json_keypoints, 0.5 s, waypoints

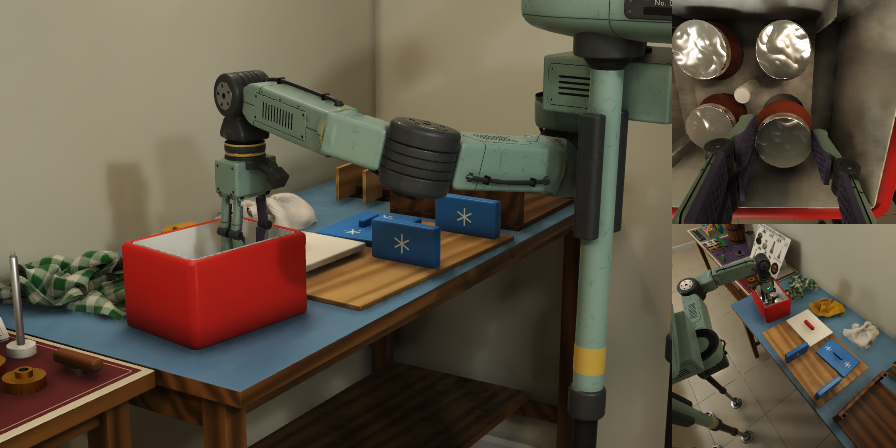R 598 347 115, 0 0 -100, 2 -100 0, 46. Base. Camera -694 1450 596, 68 -69 -25, -71 -70 -2
{"arm": {"points": [597.5, 346.5, 234.6, 597.3, 380.0, 114.7, 598.6, 313.5, 114.5]}, "base": [0.0, 0.0, 0.000]}

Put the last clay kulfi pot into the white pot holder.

{"arm": {"points": [597.8, 346.5, 206.6, 597.8, 377.8, 86.7, 598.9, 315.8, 86.5]}, "base": [-0.2, -0.1, 0.000]}
